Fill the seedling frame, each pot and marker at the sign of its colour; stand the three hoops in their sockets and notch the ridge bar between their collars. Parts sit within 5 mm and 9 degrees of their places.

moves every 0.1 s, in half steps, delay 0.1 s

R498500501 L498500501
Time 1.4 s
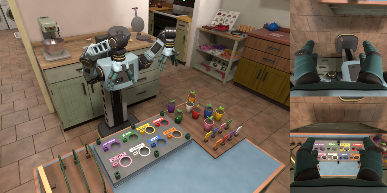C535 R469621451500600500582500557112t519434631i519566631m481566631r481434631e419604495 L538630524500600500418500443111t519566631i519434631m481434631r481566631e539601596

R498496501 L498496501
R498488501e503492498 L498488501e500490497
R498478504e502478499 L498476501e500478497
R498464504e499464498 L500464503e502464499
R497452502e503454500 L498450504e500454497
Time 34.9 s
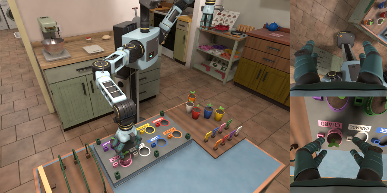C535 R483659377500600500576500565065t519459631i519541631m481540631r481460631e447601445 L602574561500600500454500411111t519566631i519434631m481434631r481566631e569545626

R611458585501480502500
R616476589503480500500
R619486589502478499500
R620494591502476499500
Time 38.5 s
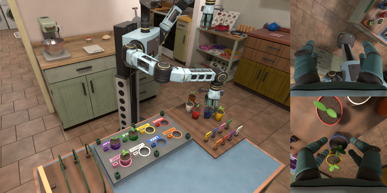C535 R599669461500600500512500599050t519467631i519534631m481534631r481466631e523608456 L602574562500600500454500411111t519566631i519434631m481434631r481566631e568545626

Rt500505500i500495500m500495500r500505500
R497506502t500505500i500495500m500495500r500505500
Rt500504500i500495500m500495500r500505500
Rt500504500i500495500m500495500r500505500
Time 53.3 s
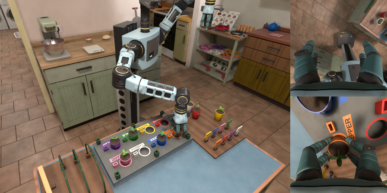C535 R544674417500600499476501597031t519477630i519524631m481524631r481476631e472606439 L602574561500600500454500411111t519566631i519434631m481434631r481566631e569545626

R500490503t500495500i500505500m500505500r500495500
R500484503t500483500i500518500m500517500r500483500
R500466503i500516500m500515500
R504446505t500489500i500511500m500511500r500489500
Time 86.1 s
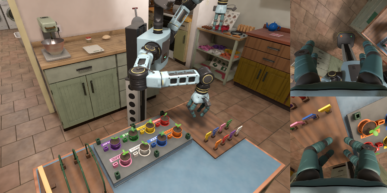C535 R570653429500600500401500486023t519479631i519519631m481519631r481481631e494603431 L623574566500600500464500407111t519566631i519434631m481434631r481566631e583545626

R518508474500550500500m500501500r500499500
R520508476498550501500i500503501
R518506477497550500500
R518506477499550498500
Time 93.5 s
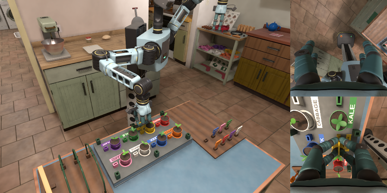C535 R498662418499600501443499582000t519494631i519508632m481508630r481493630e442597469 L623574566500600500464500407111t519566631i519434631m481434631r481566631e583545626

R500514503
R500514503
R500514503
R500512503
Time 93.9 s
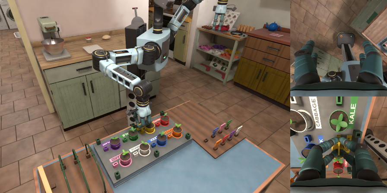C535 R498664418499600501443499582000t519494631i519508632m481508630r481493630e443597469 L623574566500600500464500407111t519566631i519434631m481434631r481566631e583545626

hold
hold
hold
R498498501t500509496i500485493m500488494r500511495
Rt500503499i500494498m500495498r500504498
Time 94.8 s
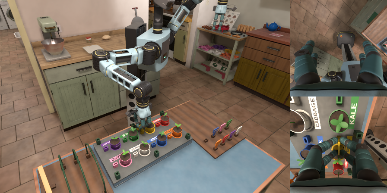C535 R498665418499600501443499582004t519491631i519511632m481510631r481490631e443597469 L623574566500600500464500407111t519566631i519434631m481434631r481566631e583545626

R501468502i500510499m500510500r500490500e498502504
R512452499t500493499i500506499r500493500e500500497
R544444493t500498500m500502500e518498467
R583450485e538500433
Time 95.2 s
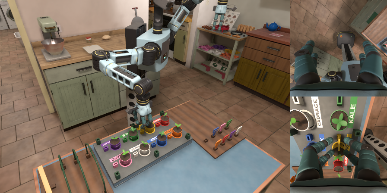C535 R498660418499600500443499582024t519480631i519520631m481520631r481480631e442597469 L623574566500600500464500407111t519566631i519434631m481434631r481566631e583546626

R617464477e563502403
R635478472e576510393
R642488471
R645494472
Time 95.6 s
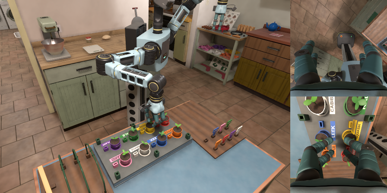C535 R518655413499600501443498582024t519480631i519520631m481520631r481480631e454598452 L623574566500600500464500407111t519566631i519434631m481434631r481566631e583545626

R645496472
R646500473496502498500
R646502473
R646504473
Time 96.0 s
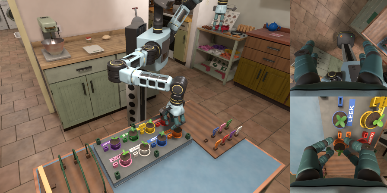C535 R538654409498600501444498583024t519480631i519520631m481520631r481480631e467598441 L623574566500600500464500407111t519566631i519434631m481434631r481566631e583545626

R645504472
R645506472
R645508472
R645512472
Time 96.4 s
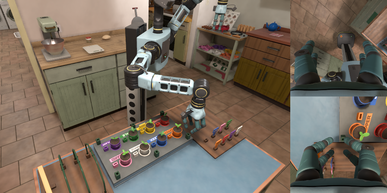C535 R561655404499600501444499583024t519480631i519520631m481520631r481480631e488601432 L623574566500600500464500407111t519566631i519434631m481434631r481566631e583545626

R642520471498500497500
R636528473
R612540478
R584546484
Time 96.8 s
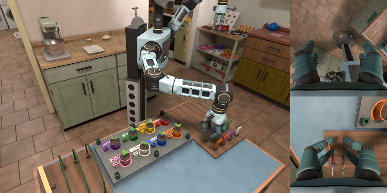C535 R583658399499600501444499583024t519480631i519520631m481520631r481480631e511604430 L623574566500600500464500407111t519566631i519434631m481434631r481566631e583545626

R550538491
hold
hold
hold
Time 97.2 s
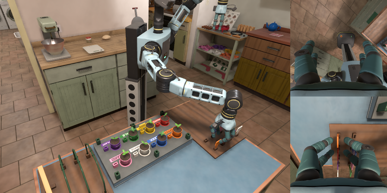C535 R592664398500600500444500583024t519480631i519520631m481520631r481480631e524607433 L623574566500600500464500407111t519566631i519434631m481434631r481566631e583545626

hold
hold
R498514501500502500500t500505500i500496500m500496500r500504500
R498528501
R498540504i500496500m500496500
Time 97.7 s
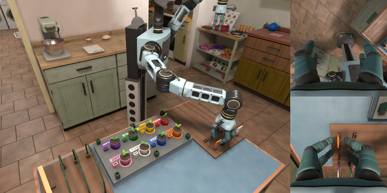C535 R592665397500600500444500583020t519482631i519519631m481519631r481481631e525607433 L623574566500600500464500407111t519566631i519434631m481434631r481566631e583545626

R498540504t500505500i500496500m500496500r500504500
R496532505i500496500m500496500r500504500
R496520505t500505500i500496500m500496500
Rt500505500i500496500m500496500r500504500
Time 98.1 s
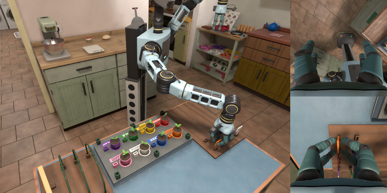C535 R592671398500600500445500583011t519487631i519515631m481515631r481485631e525609434 L623574566500600500464500407111t519566631i519434631m481434631r481566631e583545626

Rt500505500i500496500m500496500r500504500
Rt500505500i500496500m500496500
Rt500505500i500496500m500496500r500504500
Rt500499500i500501500m500496500r500504500
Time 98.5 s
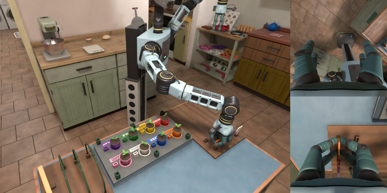C535 R592672398500600500445500583002t519492631i519511631m481510631r481489631e525609434 L623574566500600500464500407111t519566631i519434631m481434631r481566631e583545626

Rm500495500r500504500
R498494501t500504498i500494497m500496498r500503498
R497472502t500509496i500487495m500490495r500509495
R491448504t500513495i500482492m500485492r500515492
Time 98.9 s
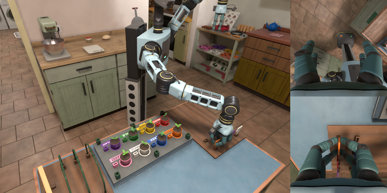C535 R592672398500600500445500583002t519492631i519511631m481508632r481491631e525609434 L623574566500600500464500407111t519566631i519434631m481434631r481566631e583545626

R465426510m500485492
R433418516
R400420523
R381428527
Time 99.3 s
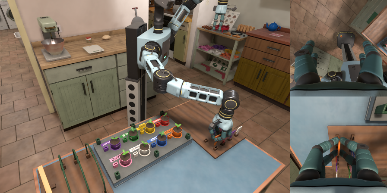C535 R588663399500600500445500583000t519495631i519509631m481507630r481492630e519606432 L623574566500600500464500407111t519566631i519434631m481434631r481566631e583545626

R371436529
R367444532
R367448532
R365452531
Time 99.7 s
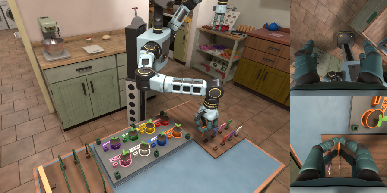C535 R567652403501600499445501583000t519495631i519509631m481507630r481492630e493601431 L623574566500600500464500407111t519566631i519434631m481434631r481566631e583545626

R363460532e374488534
R363474532e378494543
R373506530e390500550
R391540527e405502549
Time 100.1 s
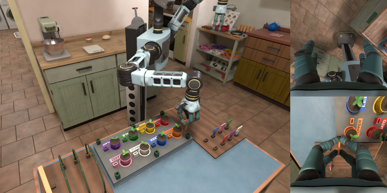C535 R546646407500600499445501583000t519495631i519509631m481507630r481492630e473599437 L623574566500600500464500407111t519566631i519434631m481434631r481566631e583545626

R422564519e438500537
R453568514
R479550508
R491528504i500483492m500487494
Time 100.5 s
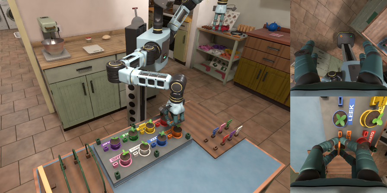C535 R535655410500600500445500583000t519495631i519509631m481507630r481492630e465599442 L623574566500600500464500407111t519566631i519434631m481434631r481566631e583545626

hold
hold
hold
hold
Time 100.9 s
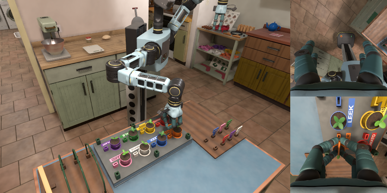C535 R534658410500600500445500583000t519495631i519509631m481507630r481492630e465599443 L623574566500600500464500407111t519566631i519434631m481434631r481566631e583545626

hold
R501502502500494500500
R501506502501488502500
R501510502501488502500
R500512503
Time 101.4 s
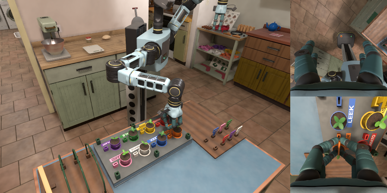C535 R534658410500600500443500582000t519495631i519509631m481507630r481492630e465599442 L623574566500600500464500407111t519566631i519434631m481434631r481566631e583545626

R500514503500496500500
R498514504
R500514503
R497514502
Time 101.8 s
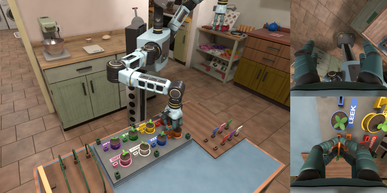C535 R534661410499600501440499580000t519495631i519509631m481507630r481492630e465599442 L623574566500600500464500407111t519566631i519434631m481434631r481566631e583545626

R498514501
R498514501
R500514503
R500514503t500511494i500482491r500513494
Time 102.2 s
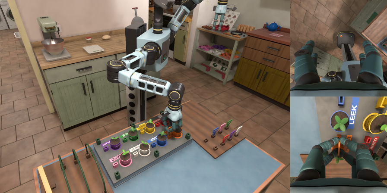C535 R534663410499600501440499580000t519495631i519509631m481507630r481492630e466599442 L623574566500600500464500407111t519566631i519434631m481434631r481566631e583545626

R500514503
R500512503
hold
hold
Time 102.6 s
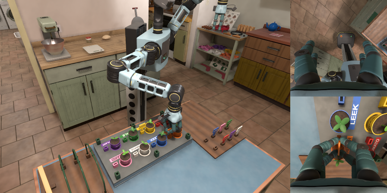C535 R534665410499600501440499580000t519495631i519509631m481507630r481492630e466599442 L623574566500600500464500407111t519566631i519434631m481434631r481566631e583545626

hold
R497498502t500509495i500486493m500490495r500511495
R498496501t500503499i500494498m500496499r500504499
Rt500499500i500501500m500501500r500499500
R500494503t500497500i500503500m500503500r500497500
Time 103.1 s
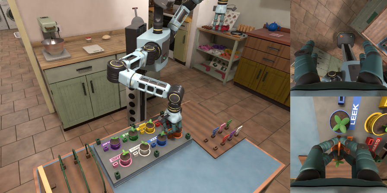C535 R534666410499600501440499580000t519494630i519510631m481507631r481492630e466599442 L623574566500600500464500407111t519566631i519434631m481434631r481566631e583545626

R500490503t500496500i500505500m500505500r500495500
R500484503t500486500i500512500m500512500r500487500
R502466503t500488500i500509500m500510500r500491500
R511450505t500492500i500505500r500494500
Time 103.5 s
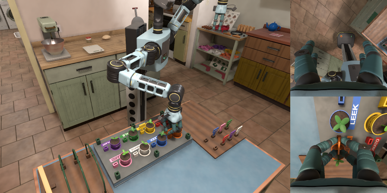C535 R534665410499600501440499580011t519488631i519515631m481513631r481486631e466599442 L623574566500600500464500407111t519566631i519434631m481434631r481566631e583545626

R543446508
R581452513500502500500
R616470517
R636486520500504500500
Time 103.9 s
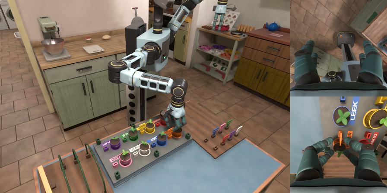C535 R539657411499600500440499580024t519480631i519520631m481520631r481480631e469599440 L623574566500600500464500407111t519566631i519434631m481434631r481566631e583545626

R644498522499504498500
R645506523
R644510525498504497500
R644516525499504498500e635512482
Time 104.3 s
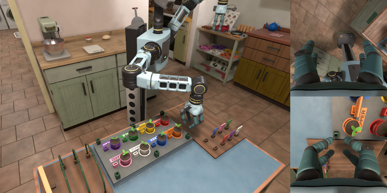C535 R564656414499600501442499581024t519480631i519520631m481520631r481480631e492602431 L623574566500600500464500407111t519566631i519434631m481434631r481566631e583545626

R644520525499504498500
R640524523498504497500
R620532519
R593536516498502497500
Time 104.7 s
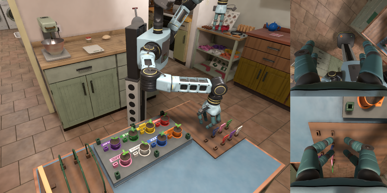C535 R583659417499600501443499582024t519480631i519520631m481520631r481480631e509604430 L623574566500600500464500407111t519566631i519434631m481434631r481566631e583545626

R557528511
hold
R510506503
hold
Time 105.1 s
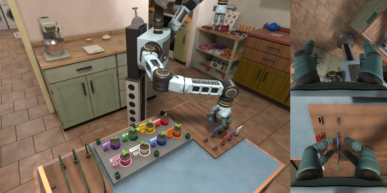C535 R596664418500600500444500583024t519480631i519520631m481520631r481480631e520606432 L623574566500600500464500407111t519566631i519434631m481434631r481566631e583545626

hold
hold
R498514501498502501500t500504500i500495500m500495500r500504500
R497530502
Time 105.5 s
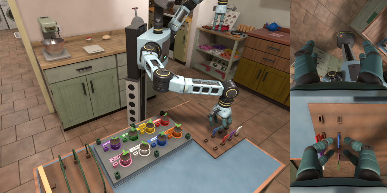C535 R596664418500600500444500583022t519481631i519520631m481519631r481481631e521606432 L623574566500600500464500407111t519566631i519434631m481434631r481566631e583545626

R497540502t500504500i500495500r500504500
R498540504t500504500i500495500m500495500r500504500
R496530505t500504500i500495500m500495500r500504500
R496520505t500504500i500495500r500504500
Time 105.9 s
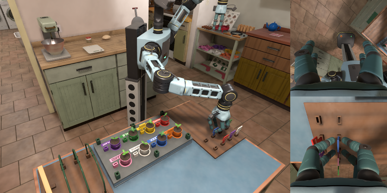C535 R596670419499600500445500583012t519486631i519514631m481514631r481485631e521607432 L623574566500600500464500407111t519566631i519434631m481434631r481566631e583545626

R496510505t500505500i500495500m500495500r500504500
Rt500505500i500495500m500495500r500504500
Rt500505500i500495500r500504500
Rt500501500i500497500m500495500r500504500
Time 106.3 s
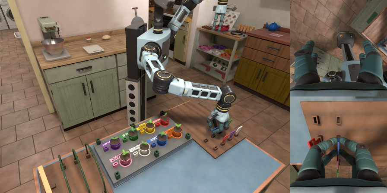C535 R596672419500600500445500583002t519491631i519509631m481509631r481489631e521608432 L623574566500600500464500407111t519566631i519434631m481434631r481566631e583545626

Rt500501500i500498499m500499500r500501500
Rt500505498i500492496m500493497r500506497
R498494501t500509495i500486493m500488493r500512494
R497472500t500511494i500483491m500484491r500515492
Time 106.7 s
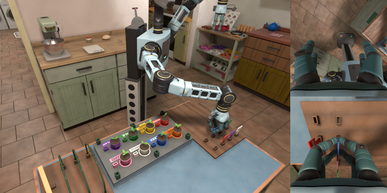C535 R596672419500600500445500583000t519492631i519508631m481507631r481491631e521608432 L623574566500600500464500407111t519566631i519434631m481434631r481566631e583545626

R490442500t500510495i500484492m500485492
R464418491m500486493r500514493
R432406485
R400412474
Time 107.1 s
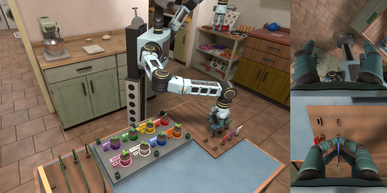C535 R592662418500600499445500583000t519492630i519507631m481506630r481491630e516605431 L623574566500600500464500407111t519566631i519434631m481434631r481566631e583545626

R379422469
R367434466
R361442465
R358450464
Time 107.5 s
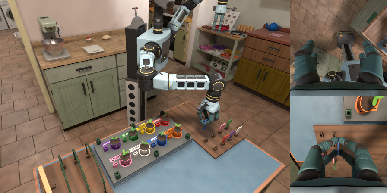C535 R573651413500600499445501583000t519492630i519507631m481506630r481491630e498602430 L623574566500600500464500407111t519566631i519434631m481434631r481566631e583545626

R357454463
R354458462
R353460463
R351468462e399498541
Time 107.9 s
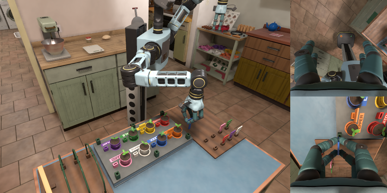C535 R551644406500600499445501583000t519492630i519507631m481506630r481491630e480600435 L623574566500600500464500407111t519566631i519434631m481434631r481566631e583545626

R353476463e404506545
R351492462e411506552
R355508464e417502555
R368540467e426506551
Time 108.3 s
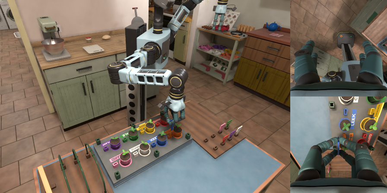C535 R531642401500600499445501583000t519492630i519507631m481506630r481491630e468600440 L623574566500600500464500407111t519566631i519434631m481434631r481566631e583545626

R387566473
R421582483
R451580491
R476556498
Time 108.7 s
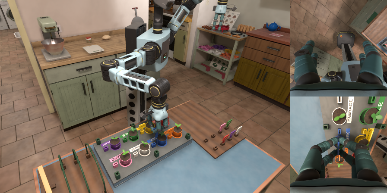C535 R513653396500600500445500583000t519492630i519507631m481506630r481491630e457601448 L623574566500600500464500407111t519566631i519434631m481434631r481566631e583545626

hold
R497510502
hold
hold
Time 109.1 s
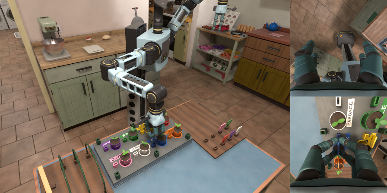C535 R512657396500600500445500583000t519492630i519507631m481506630r481491630e457601449 L623574566500600500464500407111t519566631i519434631m481434631r481566631e583545626

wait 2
R500502503500496500500
R500506503500494500500
R500510503500494500500
R498512501500496500500
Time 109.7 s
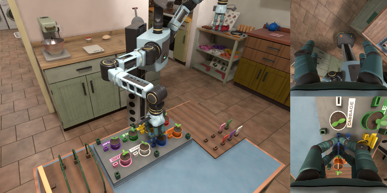C535 R512658396500600500443500582000t519492630i519507631m481506630r481491630e457601449 L623574566500600500464500407111t519566631i519434631m481434631r481566631e583545626

R498514501
R498514504
R498514504
R500514503
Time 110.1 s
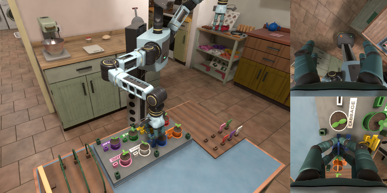C535 R512661396499600500442500582000t519492630i519507631m481506630r481491630e457601449 L623574566500600500464500407111t519566631i519434631m481434631r481566631e583545626

R500514503
R500514503
R498514501
R498514501
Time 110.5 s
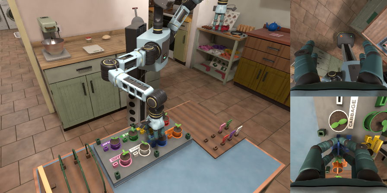C535 R512663396499600500442500582000t519492630i519507631m481506630r481491630e457601449 L623574566500600500464500407111t519566631i519434631m481434631r481566631e583545626

R498514501
R500512503
hold
hold
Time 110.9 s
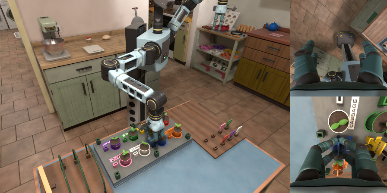C535 R512666396499600500442500582000t519492630i519507631m481506630r481491630e457601448 L623574566500600500464500407111t519566631i519434631m481434631r481566631e583545626

hold
Rt500507497i500487494m500489495r500511495
R500496503t500503499i500495498m500496498r500504498
R500494503t500499500i500501500m500501500r500499500
Rt500497500i500503500m500503500r500497500
R498490501t500495500i500505500m500505500r500495500
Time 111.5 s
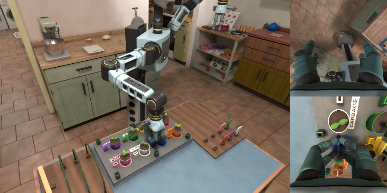C535 R512665396499600500442500582002t519491631i519509631m481508631r481490630e457601448 L623574566500600500464500407111t519566631i519434631m481434631r481566631e583545626

R498484501t500489500i500512500m500512500r500489500
R500466503t500491500i500510500r500492500e498504501
R508452504e503504498
R540448508e520504483
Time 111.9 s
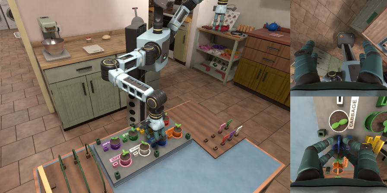C535 R513661396500600500442500582022t519481631i519519631m481519631r481481630e457601449 L623574566500600500464500407111t519566631i519434631m481434631r481566631e583545626

R577454511e541502465
R611468514
R629480515
R638490516
